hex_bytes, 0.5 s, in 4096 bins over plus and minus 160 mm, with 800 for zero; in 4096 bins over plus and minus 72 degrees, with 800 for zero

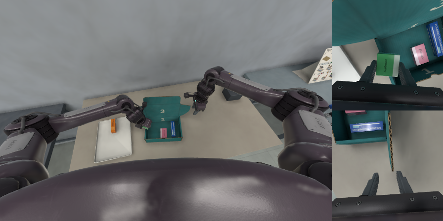R 187 625 384, -7 100 -1, -5 0 100, 40. L -135 669 299, 8 98 19, 92 0 -38, 49. Base. Camera 790, 0 85 52, 100 0 0

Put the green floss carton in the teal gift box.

7EE7FE802800800800A26B85BF08B787D8025AE92C800800800
